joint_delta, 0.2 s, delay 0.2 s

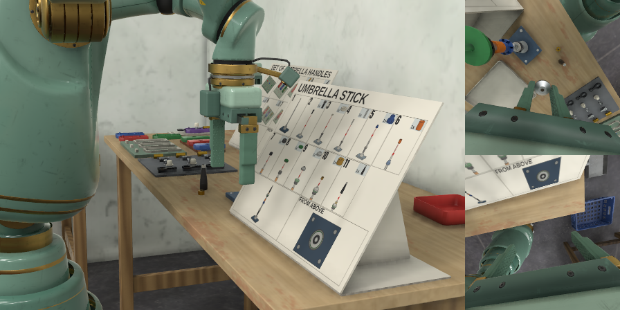R joints 13 130 -32 140 113 -49 46, 291 -407 161, 0 0 -100, 0 -100 0, 110. L joints 114 18 -107 100 -106 89 -93, 474 43 173, 0 -1 -100, -57 82 -1, 31. Torso joints 252. Base. Camera -26 -1220 353, 36 91 -19, 93 -36 1

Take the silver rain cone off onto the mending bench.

R499500500500499500501500 L401511444490426409541492 B500500500
